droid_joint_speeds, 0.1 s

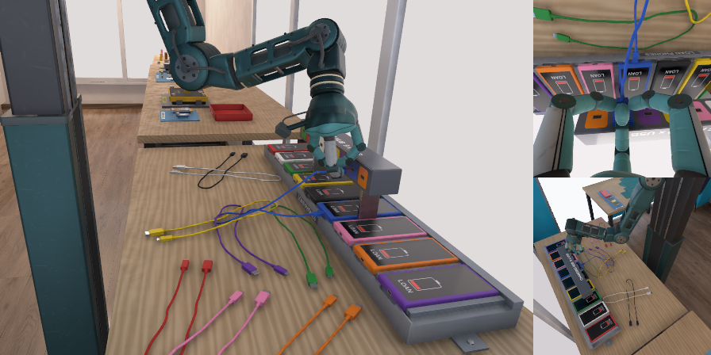R joints 35 15 96 -28 -97 -93, 425 -270 147, 32 4 -95, 54 82 21, 10, tips 0 -17 136, 16 9 137, 5 -3 127. Torso joints 825. Base. Camera 61 -925 412, 29 89 -36, 95 -30 4

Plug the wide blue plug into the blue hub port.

[-0.03, 0.06, -0.10, -0.01, 0.02, 0.04, 1.00, 0.000, 0.000, 0.000, 0.000, 0.000, 0.000, 0.000, 0.000, 0.000, 0.000, 0.000, 0.000, 0.00]
